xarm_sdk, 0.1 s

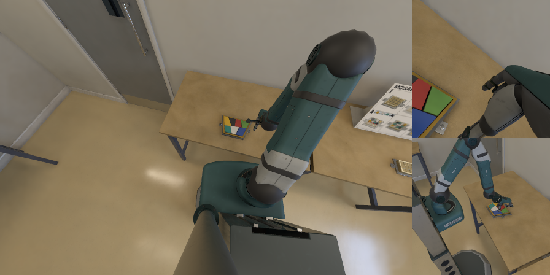R 465 -97 111, 7 2 -100, 95 -32 6, 63, tips 15 -7 124, 15 100 125, 6 44 74. Base. Head 5 66. Camera -1 178 849, 41 4 -91, 9 -100 0
arm.set_servo_cartesian([465.4, -97.0, 111.2, 176.4, -2.2, 71.6])
arm.set_gripper_position(562)
arm.move_thumb(14.7, -6.6, 124.5)
arm.move_index(14.7, 99.9, 125.5)
arm.move_middle(6.4, 43.8, 73.9)
base.move(0.0, 0.0, 0.0)
head.move(5.2, 65.8)

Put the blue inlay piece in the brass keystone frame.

arm.set_servo_cartesian([469.8, -111.6, 121.2, 176.4, -2.2, 70.1])
arm.set_gripper_position(560)
arm.move_thumb(14.8, -7.6, 124.4)
arm.move_index(14.8, 100.3, 125.4)
arm.move_middle(6.5, 43.7, 73.6)
base.move(-0.1, 0.0, 0.0)
